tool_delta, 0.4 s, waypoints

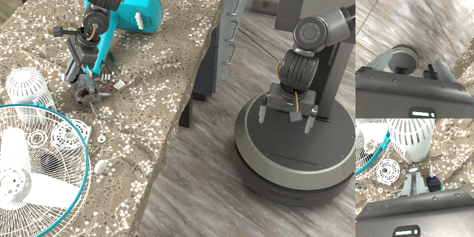R -337 1040 984, -49 84 -22, -42 -1 91, 9. L 266 1017 779, 0 100 0, -96 0 29, 110. Camera 1160, -1 79 62, 100 2 0

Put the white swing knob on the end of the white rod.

R508518516499505501496 L500500500
